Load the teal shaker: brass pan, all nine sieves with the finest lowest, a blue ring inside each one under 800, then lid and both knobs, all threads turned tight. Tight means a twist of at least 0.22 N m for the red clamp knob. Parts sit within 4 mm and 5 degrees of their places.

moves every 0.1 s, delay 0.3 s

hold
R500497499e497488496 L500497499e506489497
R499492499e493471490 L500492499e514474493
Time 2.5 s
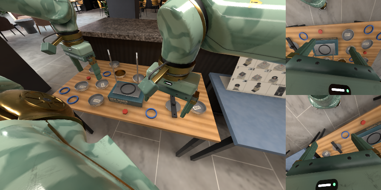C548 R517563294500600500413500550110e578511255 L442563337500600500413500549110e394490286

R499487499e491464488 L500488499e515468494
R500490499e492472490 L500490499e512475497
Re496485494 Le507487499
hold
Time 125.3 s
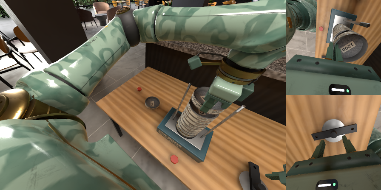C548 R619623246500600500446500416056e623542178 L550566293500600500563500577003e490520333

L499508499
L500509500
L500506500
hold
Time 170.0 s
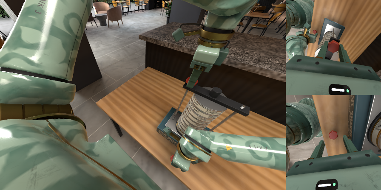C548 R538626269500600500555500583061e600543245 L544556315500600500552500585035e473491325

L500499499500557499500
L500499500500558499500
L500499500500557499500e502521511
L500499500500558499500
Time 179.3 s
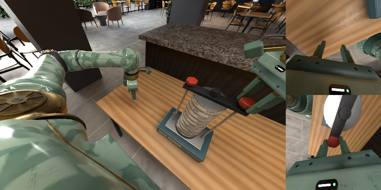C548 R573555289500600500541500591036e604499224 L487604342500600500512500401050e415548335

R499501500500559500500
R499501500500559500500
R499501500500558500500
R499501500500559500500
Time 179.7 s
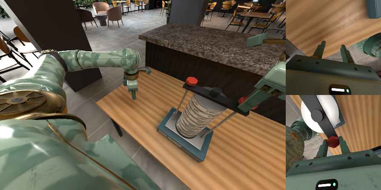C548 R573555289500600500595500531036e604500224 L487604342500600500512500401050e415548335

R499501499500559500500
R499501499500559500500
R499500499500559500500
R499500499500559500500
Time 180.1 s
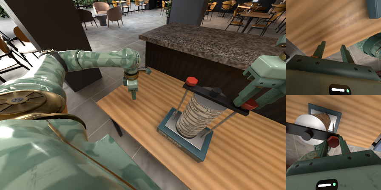C548 R573556289500600500591500459036e605501224 L487604342500600500512500401050e415548335

R499500499500559500500e500500500
R499499499500559500500
R499499499500558500500
R499498499500558500500
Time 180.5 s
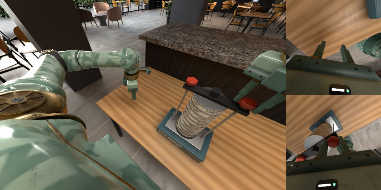C548 R573556289500600500520500402036e605502224 L487604342500600500512500401050e415548335

R499498499500558500500
R499497499500559500500
R499497499500557500500
R499497499500551500500
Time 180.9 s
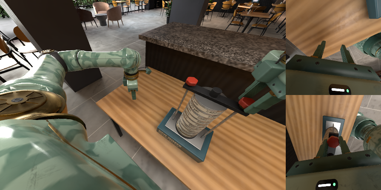C548 R573555289500600500441500419036e605502224 L487604342500600500512500401050e415548334

R499496499500543500500
R499496499500526500500
hold
hold
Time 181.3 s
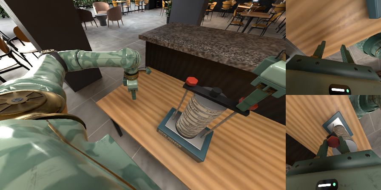C548 R573556289500600500405500469036e606504225 L487604342500600500512500401050e415548334

hold
R499496499500500500511
hold
R499498499
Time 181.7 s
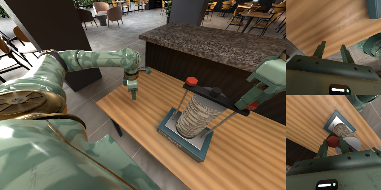C548 R573556289500600500403500478036e606504225 L487604342500600500512500401050e415548334

hold
R500501500500492500500
R500500499500478500500
R499500499500463500500
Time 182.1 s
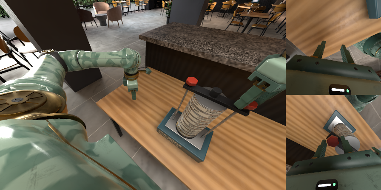C548 R573555289500600500403500478047e606504225 L487604342500600500512500401050e415548335

R500500499500452500500
R500500500500445500500
R500499499500442500500
R500499499500442499500
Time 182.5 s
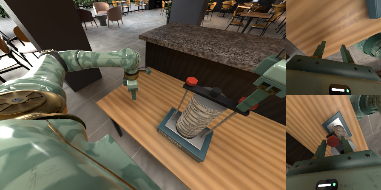C548 R573555289500600500423500436047e606503225 L487604342500600500512500401050e415548335

R500500499500442499500
R499500500500441500500
R499500500500441500500
R500499500500442500500
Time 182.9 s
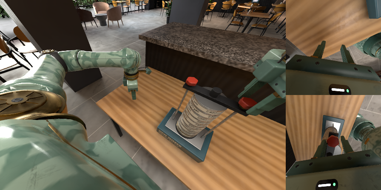C548 R573555289500600500496500400047e605502224 L487604342500600500512500401050e415548335

R500499499500442500500
R500499499500442500500
R500500499500443500500
R500500500500442500500
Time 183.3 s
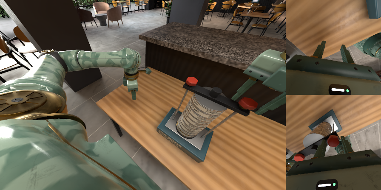C548 R573555289500600500572499430047e605501224 L487604342500600500512500401050e415548335

R500499500500442500500
R499499500500441500500
R499500499500441500500
R500500499500441501500
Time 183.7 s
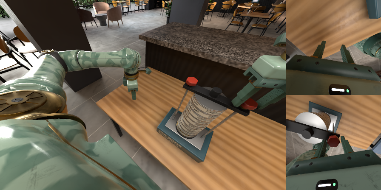C548 R573555289501600500599500516047e604500224 L487604342500600500512500401050e415548335

R500499500500442501500
R500499500500442500500
R500500499500442500500
R500500499500443500500
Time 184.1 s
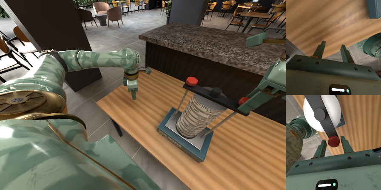C548 R573555289500600500554500584047e604500224 L487604342500600500512500401050e415548335

R500500500500443500500
R499500500500442500500
R499500500500442500500
R500499499500441500500
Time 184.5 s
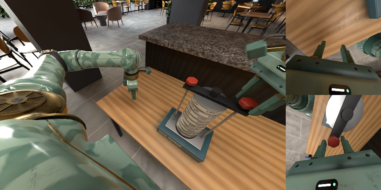C548 R573555289500600500475500597047e604499224 L487604342500600500512500401050e415548335

R500499499500441500500
R500499499500450500500
R500500500500466500500
R500500500500481500500
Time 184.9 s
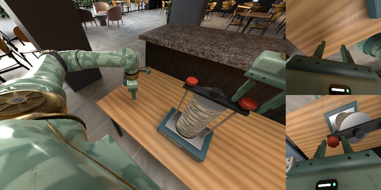C548 R573555289500600500416500555047e604499224 L487604342500600500512500401050e415548335

hold
R499499499
hold
R500499499500500500477
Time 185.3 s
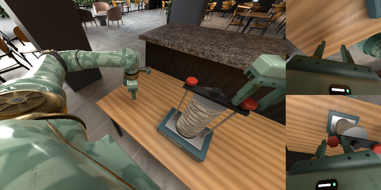C548 R573555289500600500403500524047e604499224 L487604342500600500512500401050e415548335

hold
hold
hold
R499500500500508500500
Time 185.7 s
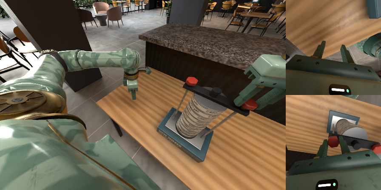C548 R573555289500600500403500524036e604499224 L487604342500600500512500401050e415548335

R499500500500522500500
R499500500500537500500
R499500500500549500500
R499500500500556500500
R499500500500558500500e499498499
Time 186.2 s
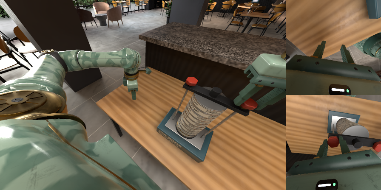C548 R573555289500600500414500550036e604499224 L487604342500600500512500401050e415548335

R499500500500558500500
R499500499500557500500
R499500499500558500500
R499500499500559500500
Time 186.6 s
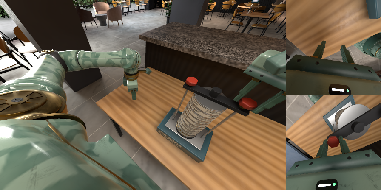C548 R573555289500600500467500595036e604499224 L487604342500600500512500401050e415548335

R499500499500559500500
R499500499500558500500
R499500499500557500500
R499500499500559500500
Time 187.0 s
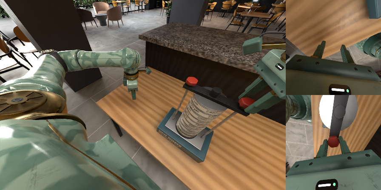C548 R573555289500600500557500582036e604499224 L487603342500600500512500401050e415548335

R499500499500559500500
R499500498500559500500
R499500498500558500500
R499500498500558500500
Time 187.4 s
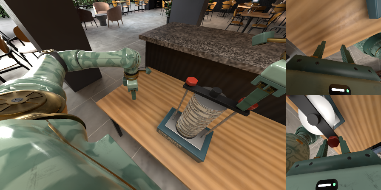C548 R573555289500600500597500524036e604500224 L487603342500600500512500401050e415548335

R499500498500559500500
R498500498500559500500
R498500499500558500500e500500500
R498500499500558500500
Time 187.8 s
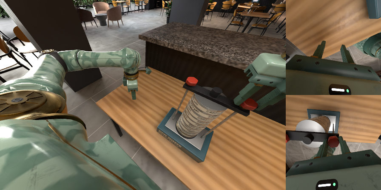C548 R573555289500600500583500444036e605501224 L487603342500600500512500401050e415548334

R498500499500558500500
R498500499500558500500
R498500499500558500500
R498500499500559500500
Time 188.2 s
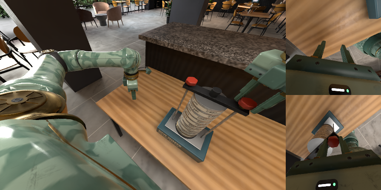C548 R573555289500600500514500401036e605501224 L487604342500600500512500401050e415548335

R498500499500558500500
R498500499500558500500
R498500500500550500500
R498500500500535500500
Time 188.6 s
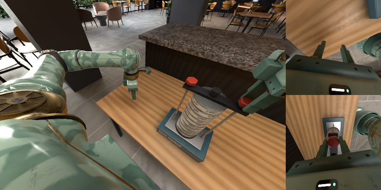C548 R573555289500600500436500423036e605503225 L487604342500600500512500401050e415548335

R498500500500519500500
hold
hold
R499500500500500500500
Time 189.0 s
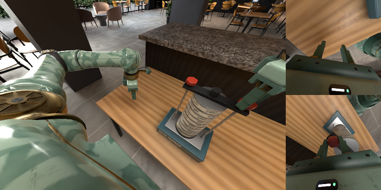C548 R573555289500600500403500474036e606504225 L487604342500600500512500401050e415548335

hold
R499500500500500500511
hold
hold
hold
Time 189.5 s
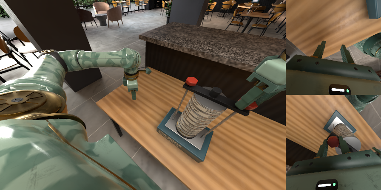C548 R573555289500600499402500478047e606504225 L487604342500600500512500401050e415548335

R500499499501492500500
R500499499500478500500
R499499499500463500500
R499500500500451500500
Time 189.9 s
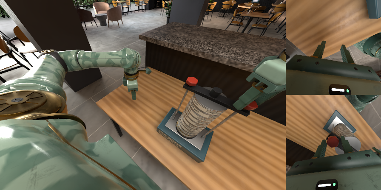C548 R573555289500600500403500474047e606504225 L487604342500600500512500401050e415548335

R500500500500444500500
R500500499500442500500
R500499499500442500500
R500499499500441500500
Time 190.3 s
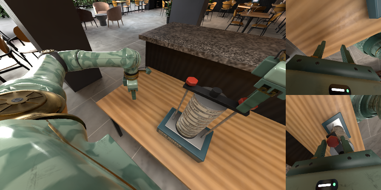C548 R573555289500600500431500428047e606503225 L487604342500600500512500401050e415548335

R500499500500441500500
R500500500500442500500
R500500500501442500500
R500499499501443500500
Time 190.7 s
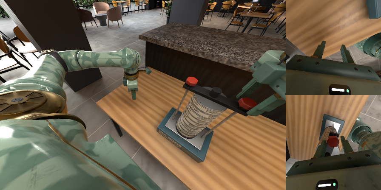C548 R573555289500600499517500401047e605502224 L487604342500600500512500401050e415548335

R500499499500442500500
R499500500500442500500
R499500500500441500500
R500499499500442500500
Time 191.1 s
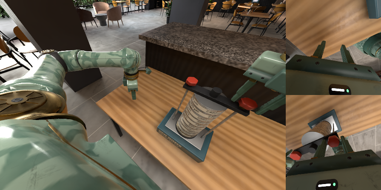C548 R573555289500600500584500446047e605501224 L487604342500600500512500401050e415548335

R500499499500442500500
R500499500500442500500
R500500500500443500500
R500500500500442500500
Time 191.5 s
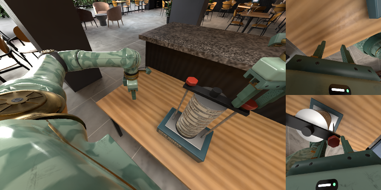C548 R573555289500600500599500517047e604500224 L487604342500600500512500401050e415548335

R499499499500442500500
R499499499500442500500
R499500499500442500500
R500500500500443500500
